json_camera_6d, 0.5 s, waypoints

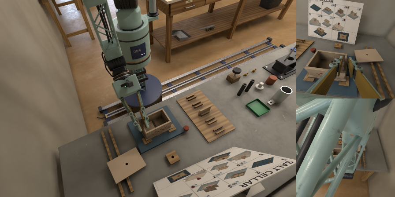R -28 129 772, 38 92 4, -90 38 -22, 24. Camera 1575, -7 -61 -79
{"arm": {"position": [-0.028, 0.129, 0.772], "rotation": [0.216, -0.043, -0.975, -0.897, 0.384, -0.216], "gripper": 0.024}}

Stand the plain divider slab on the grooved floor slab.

{"arm": {"position": [-0.021, 0.105, 0.739], "rotation": [0.209, -0.035, -0.977, -0.902, 0.379, -0.206], "gripper": 0.036}}
